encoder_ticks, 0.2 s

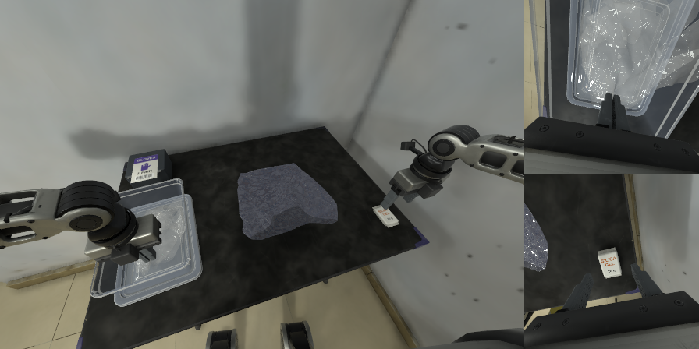R joints 59 77 -78 99 80 -73 12, 389 -416 76, 0 1 -100, 19 -98 0, 68. L joints 75 67 -104 131 67 -74 83, 299 241 73, 0 0 -100, 26 -97 0, 2. Torso joints 415. Base. Head -5 48. Camera 118 -7 527, 67 -6 -74, -9 -100 0
2724,2922,1163,3179,2962,1212,2186,68,2906,2806,866,3535,2812,1207,2992,2,415,0,0,2048,1990,2593

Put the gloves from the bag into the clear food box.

2724,2921,1163,3178,2962,1211,2187,68,2873,2790,831,3524,2754,1245,3020,0,415,0,0,2048,1990,2593
